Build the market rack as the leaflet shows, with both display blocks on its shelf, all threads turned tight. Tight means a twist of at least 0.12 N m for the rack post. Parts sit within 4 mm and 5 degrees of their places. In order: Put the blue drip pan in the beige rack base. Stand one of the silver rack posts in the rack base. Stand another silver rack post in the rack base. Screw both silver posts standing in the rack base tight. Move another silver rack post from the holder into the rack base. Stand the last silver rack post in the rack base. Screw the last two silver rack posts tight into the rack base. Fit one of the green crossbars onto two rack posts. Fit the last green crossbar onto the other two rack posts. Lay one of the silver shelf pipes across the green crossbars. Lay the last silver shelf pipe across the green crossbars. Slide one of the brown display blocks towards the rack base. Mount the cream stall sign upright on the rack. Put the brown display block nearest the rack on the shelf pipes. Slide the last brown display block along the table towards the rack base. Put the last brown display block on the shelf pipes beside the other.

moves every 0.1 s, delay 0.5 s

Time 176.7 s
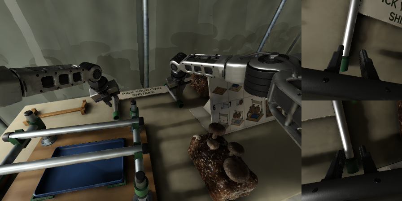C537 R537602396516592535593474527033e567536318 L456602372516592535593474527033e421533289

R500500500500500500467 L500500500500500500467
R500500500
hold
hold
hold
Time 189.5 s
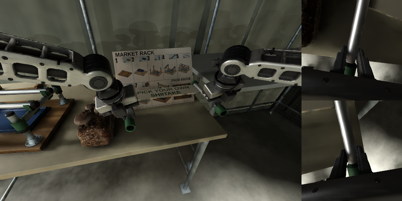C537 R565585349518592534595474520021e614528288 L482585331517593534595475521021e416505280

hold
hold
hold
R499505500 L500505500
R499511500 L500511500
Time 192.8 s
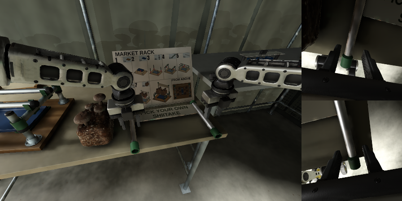C537 R565594351506600499598495521044e607527296 L482593334503600501598497521044e428515288

hold
R500512500 L500511500e502502501
R500524500 L500523500e504508503
R501533500499500500500 L501532500
R501533500 L500534501
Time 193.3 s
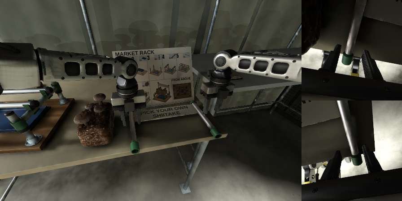C537 R565593352502600491598500520044e604527299 L482593335502600490598500520044e433519290

R500528500 L500529500
R500520500 L500520500
R500511500 L500510500
hold
hold
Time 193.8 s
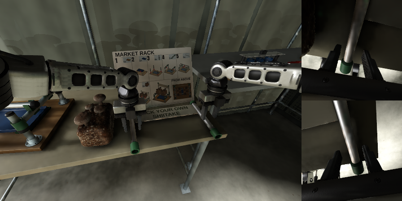C537 R565605352502599490598500520044e603532300 L482605335502600490598500520044e434525292

R500499500500500500460 L500500500500500500460
R500500500500500500460 L500500500500500500460
R500500500500500500471 L500500500500500500461
hold
hold
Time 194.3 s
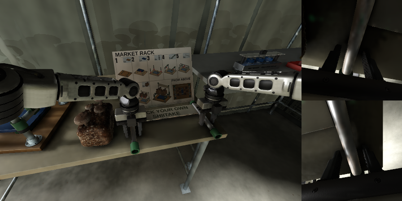C537 R565611352502599490598500520044e602534301 L482611335502600491598500520044e435529292

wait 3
R500495500 L501495500
R500489500 L501489500
R499482500 L500482500e498487498
R499477500 L500477500e498485498
R499470500 L500471500e497482497
R500465499 L500465500e497480496
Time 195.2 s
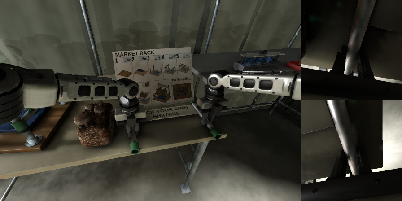C537 R565610352502599490598500520021e603534301 L482610335502600490598500520021e435529292

R500460499e503485495 L500460500e497478495
R500457500e502484496 L501457500e498478494
R499456500e501485497 L500456500e499478494
R499457500e500487498 L500458500e499480493
R499462500e499488498 L500463500e500483494
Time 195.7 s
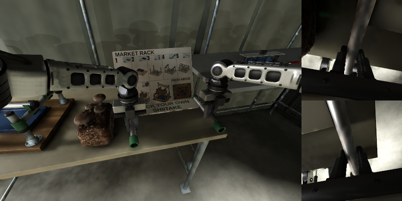C537 R565595352502599490598500520021e604529299 L482595335501600490598500520021e433520291

R499470500 L500470500
R500483500 L500483500
hold
hold
L500500501
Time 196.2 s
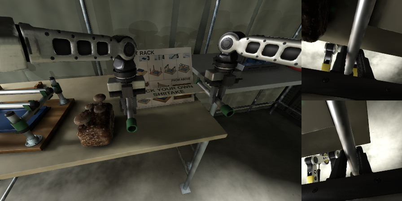C537 R565575352502599490598500520021e604522298 L482575335502600491598500520021e433510288

hold
R500499500
R500496500e501496499 L500497500e500496500
R500491500e501490499 L500491500e500490500
R499485500e501484499 L500484500e500484500
R499479500501500501500e501480499 L500479500e500479500
R500474500e500477499 L500474500e500476499
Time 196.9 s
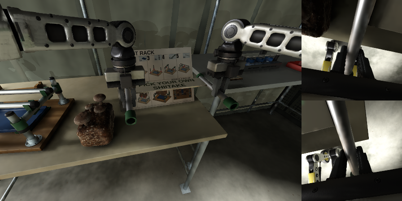C537 R565571352502599490598500520021e604521298 L482571335502600490598500520021e433508287

R500473500e500477500 L500473500e500477499
R500475500e500479500 L500475500e500478500
R500477500e500479500 L500478500e500478500
R500479500e500479500 L500479499e500479500
R499480500e500480500 L500480499e500480500
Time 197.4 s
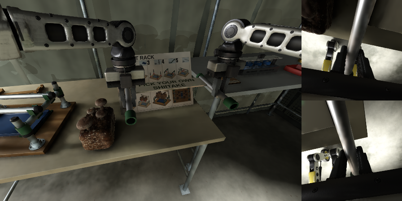C537 R565570352502599490598500520021e604520298 L482570335502600491598500520021e433507287

R500480500e500480500 L500480500e500481500
R500481500e500481500 L500481500e500481500
R500482500e500482500 L500482500e500482500
R500482500e500483500 L500483500e499483500
R500482500e500483500 L501482500e499482500
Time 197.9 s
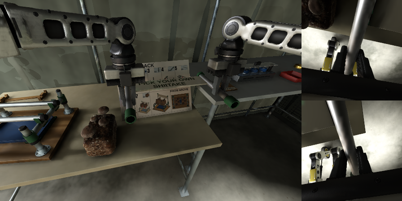C537 R565569352502599490598500520021e604520298 L482569335501600491598500520021e433507287

R500480500e500481500 L500480500e499481500
R500479500e500480500 L500479500e500480500
R499480500e500480500 L500480500e500480500
R499482500e500481500 L500482500e499481500
R500486500e501482500 L500486499e499482501
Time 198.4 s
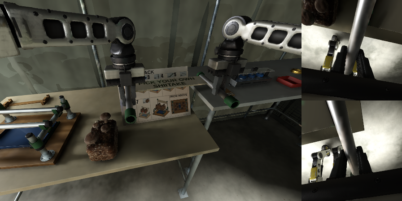C537 R565569352502599490598500520021e604520298 L482569335502600491598500520021e433507287

R500492500e501489500 L501492500e500488501
hold
hold
L500499500
hold
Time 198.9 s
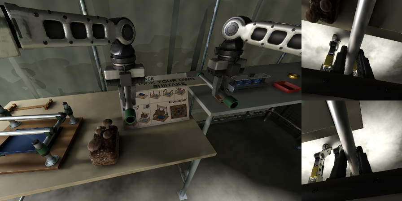C537 R565570352502599490598500520021e604520298 L482570335502600491598500520021e433507287

hold
B496500503
B487500513
B475499526
R499497498 B462499539
